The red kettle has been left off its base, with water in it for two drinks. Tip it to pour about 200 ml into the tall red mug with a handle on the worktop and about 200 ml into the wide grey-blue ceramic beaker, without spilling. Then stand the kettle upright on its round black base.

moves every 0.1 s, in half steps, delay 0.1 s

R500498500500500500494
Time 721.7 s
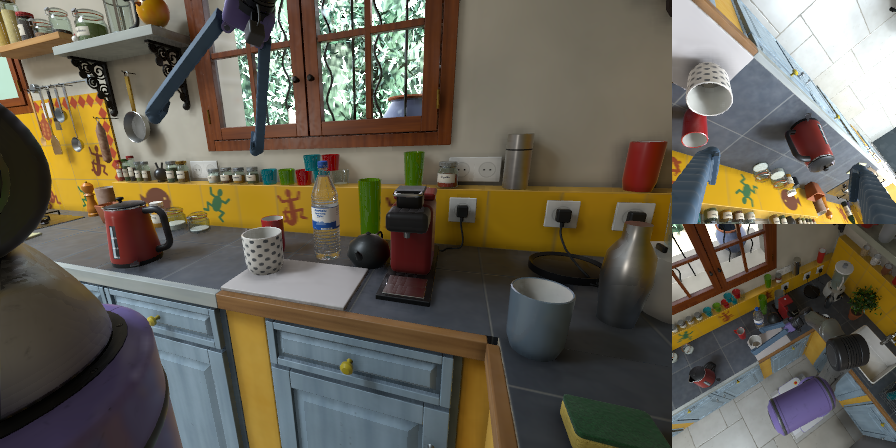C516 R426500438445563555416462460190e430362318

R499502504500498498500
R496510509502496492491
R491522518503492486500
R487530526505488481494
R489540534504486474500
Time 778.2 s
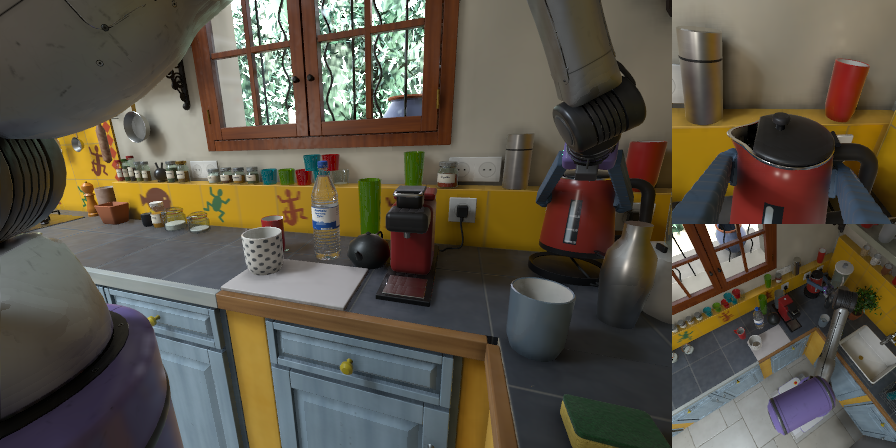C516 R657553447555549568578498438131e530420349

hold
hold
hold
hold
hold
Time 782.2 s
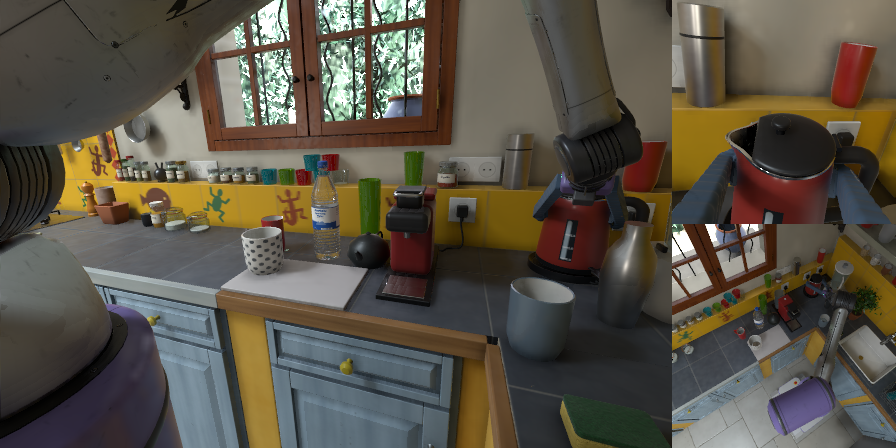C516 R656563448554547570579500439131e535428350

hold
hold
hold
hold
hold
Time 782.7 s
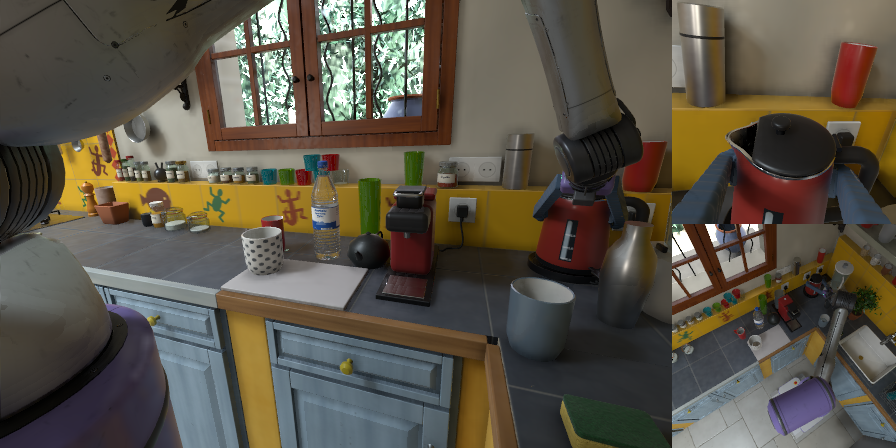C516 R656563448554547570579500439131e535428350

hold
hold
hold
hold
hold
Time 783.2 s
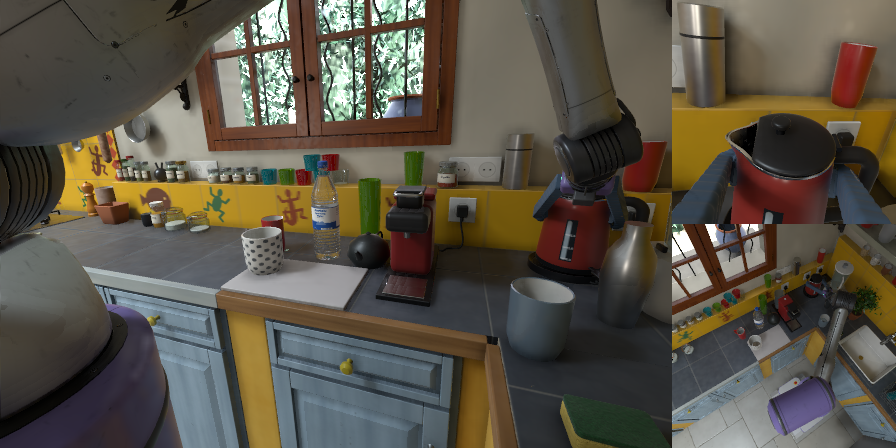C516 R656563448554547570579500439131e535428350

hold
hold
hold
hold
hold
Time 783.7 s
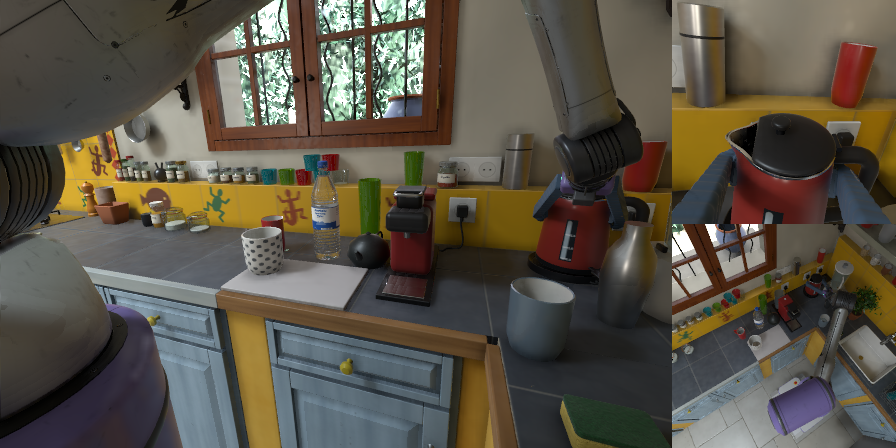C516 R656563448554547570579500439131e535428350

hold
hold
hold
hold
hold
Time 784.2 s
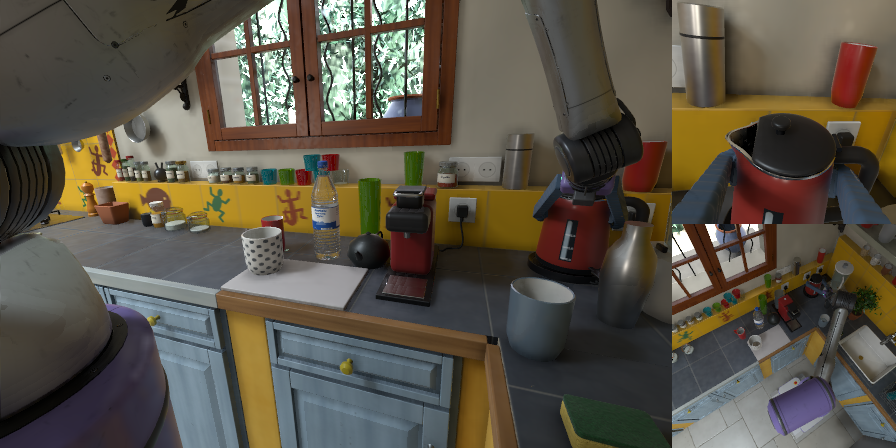C516 R656563448554547570579500439131e535428350

hold
hold
hold
hold
hold
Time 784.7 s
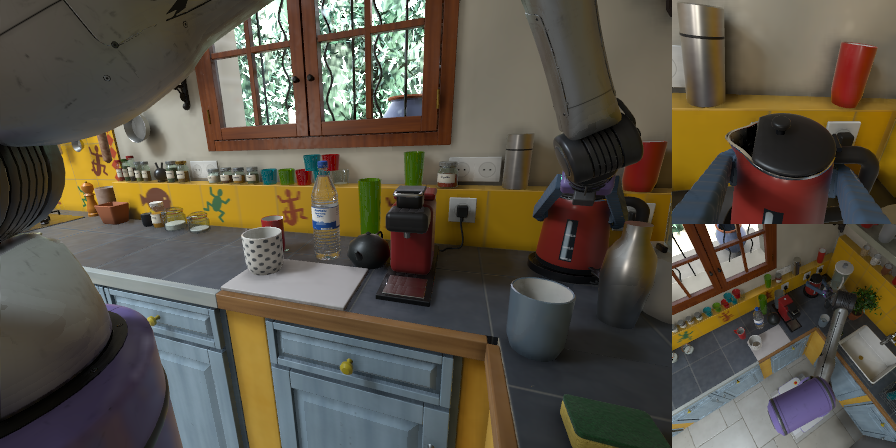C516 R656563448554547570579500439131e535428350

hold
hold
hold
hold
hold
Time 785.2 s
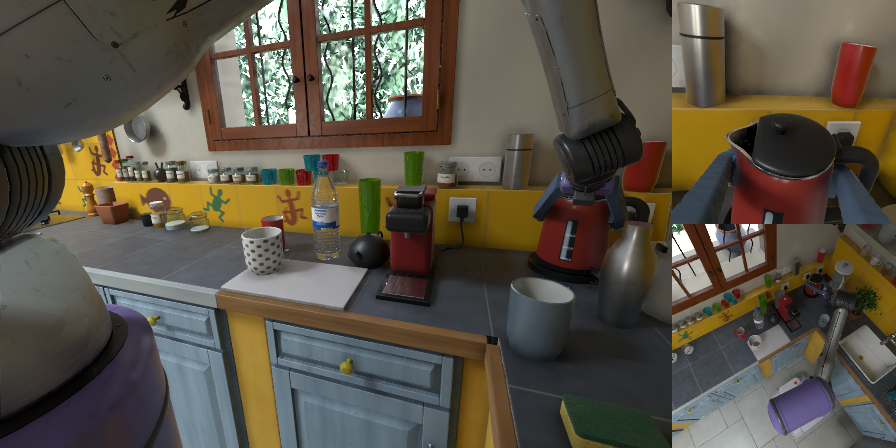C516 R656563448554547570579500439131e535428350

hold
hold
hold
hold
hold
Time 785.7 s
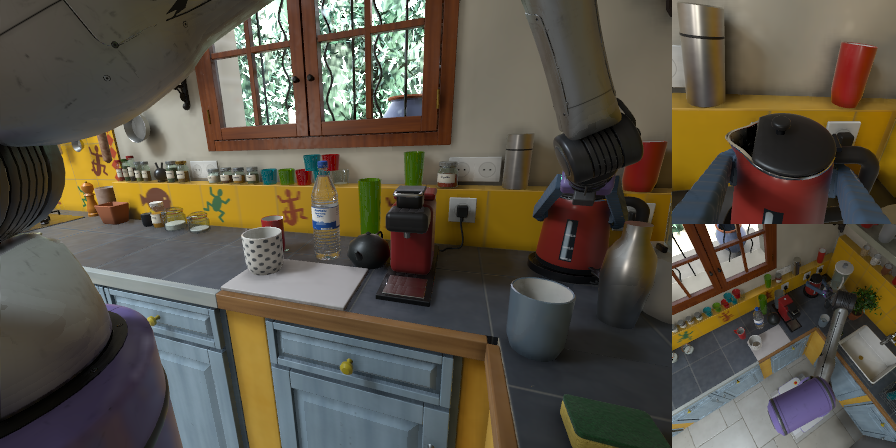C516 R656563448554547570579500439131e535428350

hold
hold
hold
hold
hold
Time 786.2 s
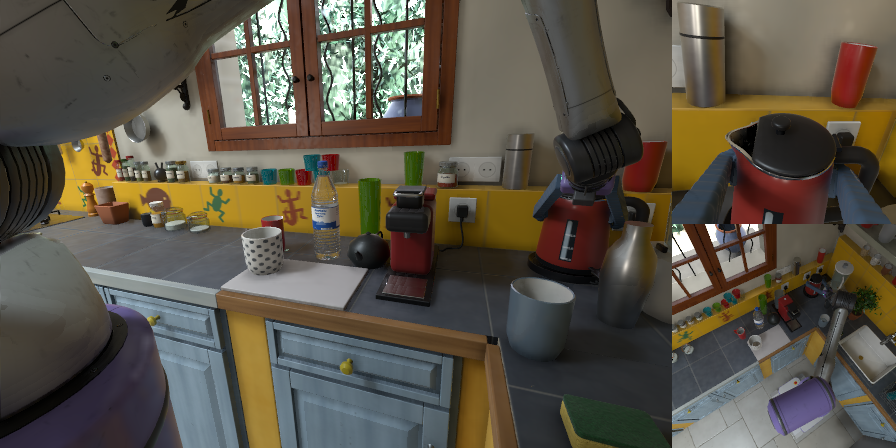C516 R656563448554547570579500439131e535428350

hold
hold
hold
hold
hold
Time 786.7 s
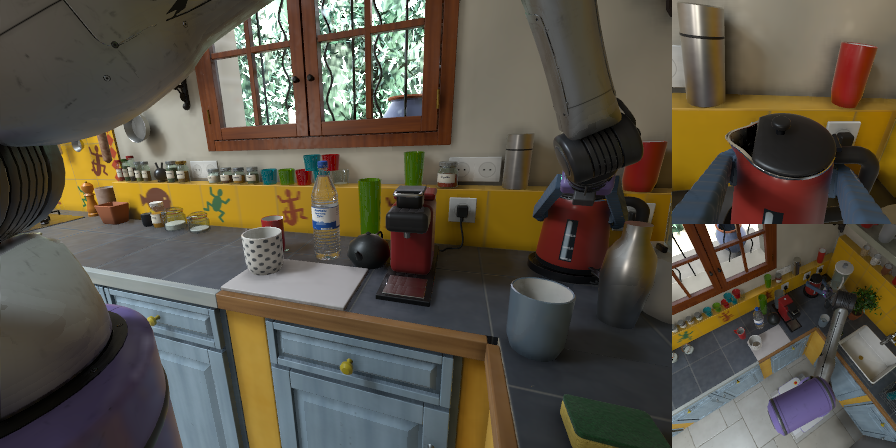C516 R656563448554547570579500439131e535428350

hold
hold
hold
hold
hold
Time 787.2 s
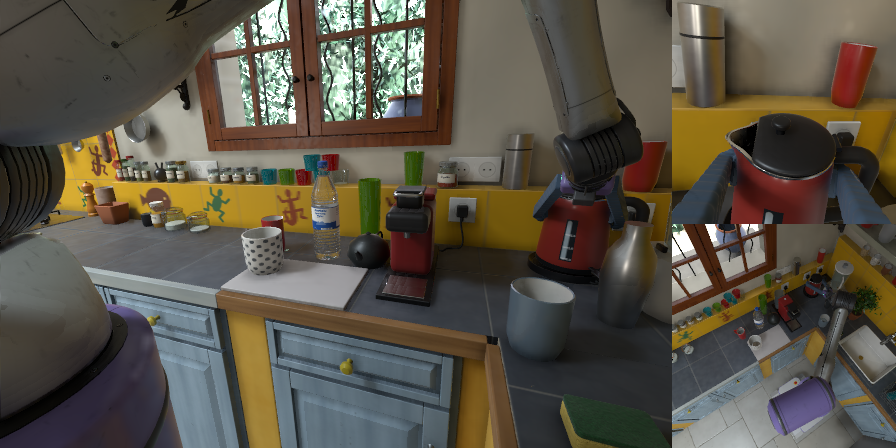C516 R656563448554547570579500439131e535428350

hold
hold
hold
hold
hold
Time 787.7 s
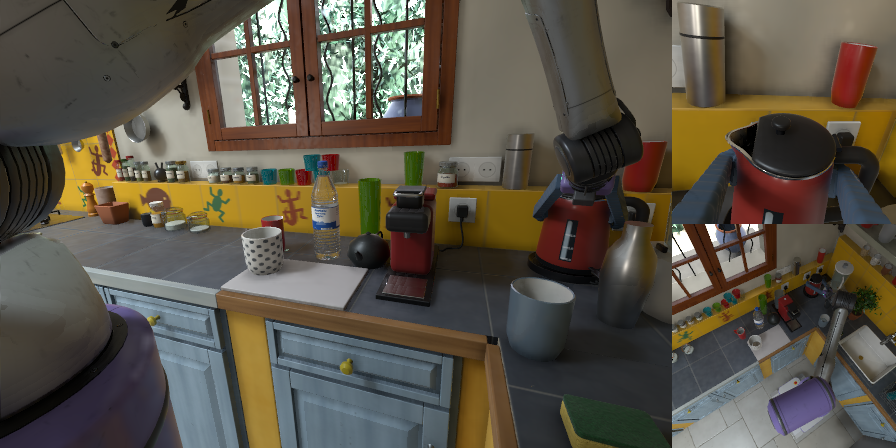C516 R656563448554547570579500439131e535428350

hold
hold
hold
hold
hold
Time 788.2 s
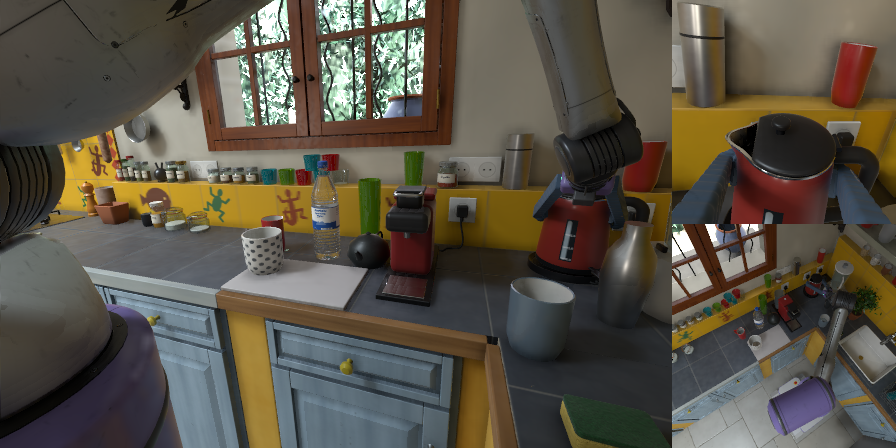C516 R656563448554547570579500439131e535428350

hold
hold
hold
hold
hold
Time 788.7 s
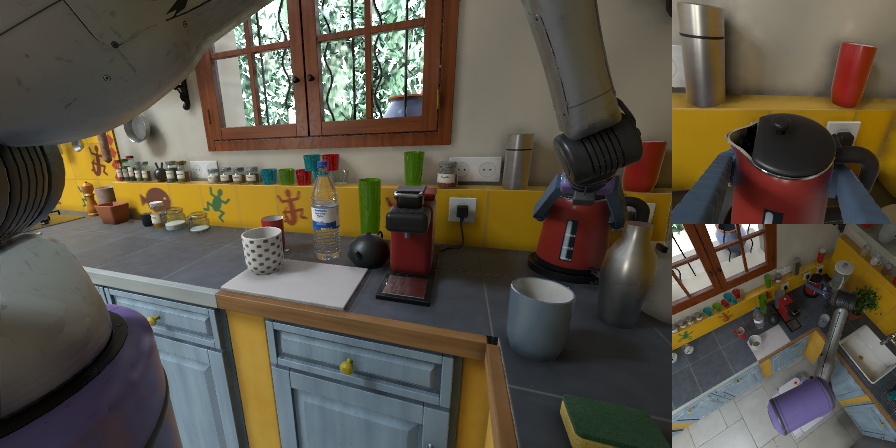C516 R656563448554547570579500439131e535428350

hold
hold
hold
hold
hold
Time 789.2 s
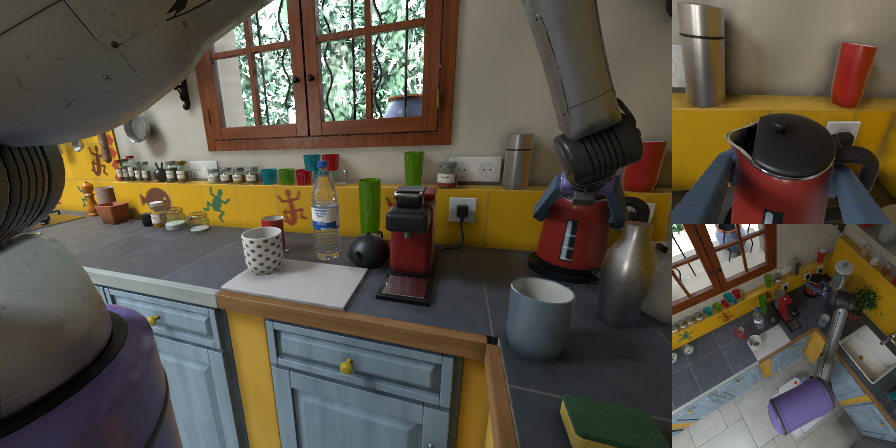C516 R656563448554547570579500439131e535428350

hold
hold
hold
hold
hold
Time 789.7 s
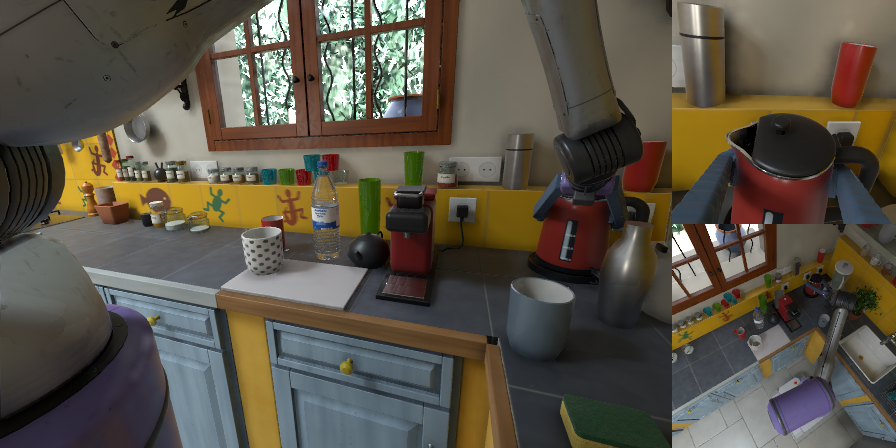C516 R656563448554547570579500439131e535428350

hold
hold
hold
hold
hold
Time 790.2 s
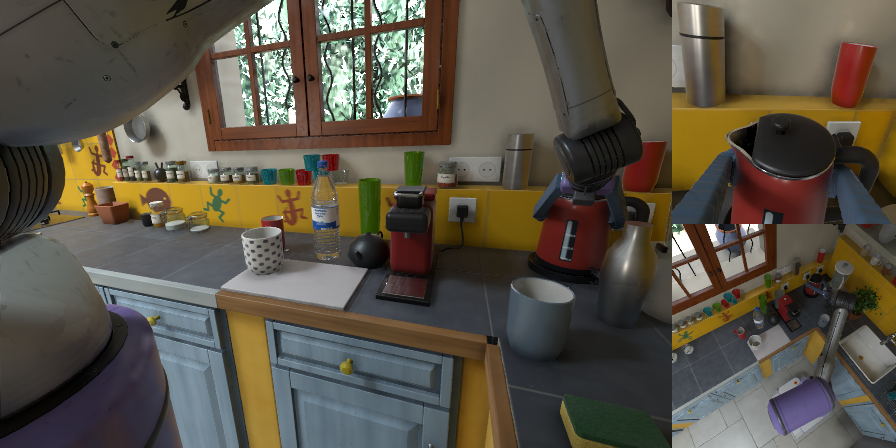C516 R656563448554547570579500439131e535428350

hold
hold
hold
hold
hold
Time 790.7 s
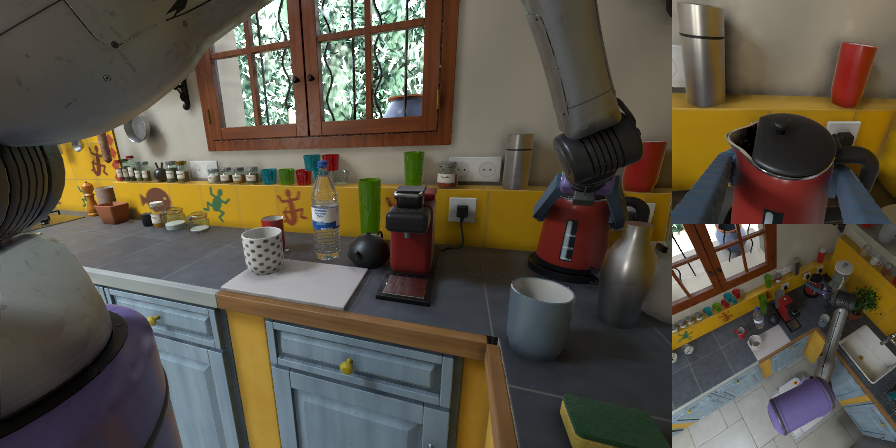C516 R656563448554547570579500439131e535428350

hold
hold
hold
hold
hold
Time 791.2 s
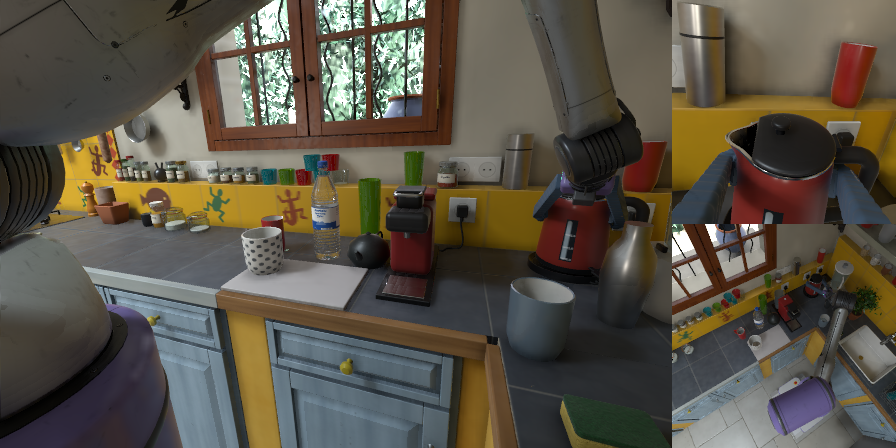C516 R656563448554547570579500439131e535428350

hold
hold
hold
hold
hold
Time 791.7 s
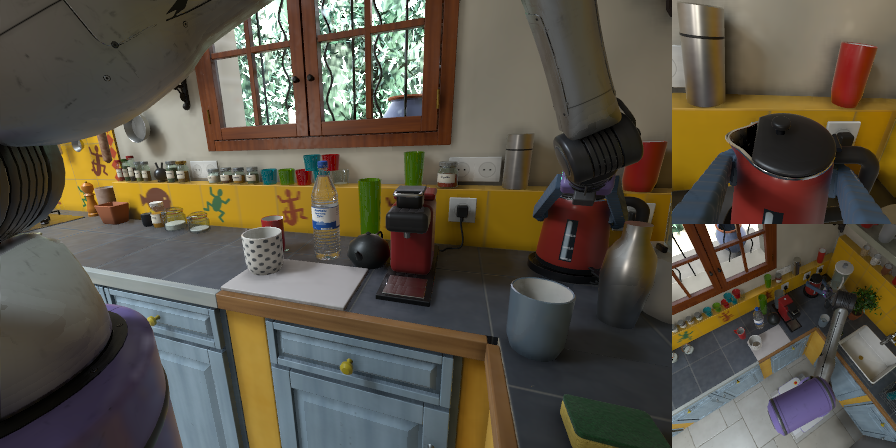C516 R656563448554547570579500439131e535428350

hold
hold
hold
hold
hold
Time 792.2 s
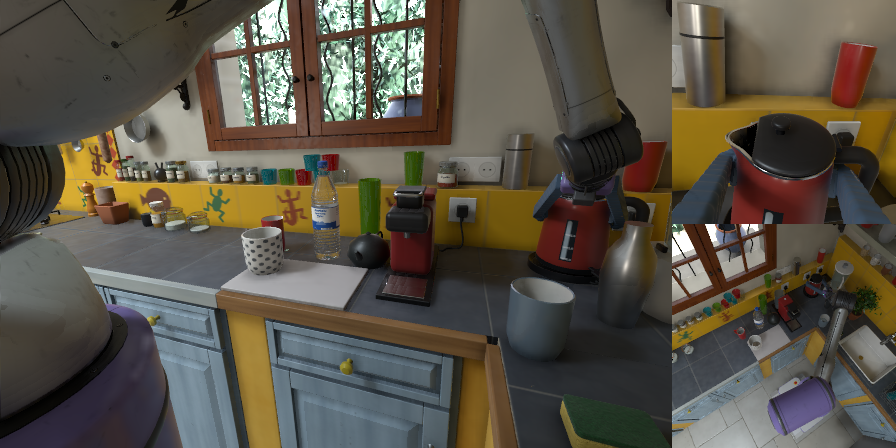C516 R656563448554547570579500439131e535428350

hold
hold
hold
hold
hold
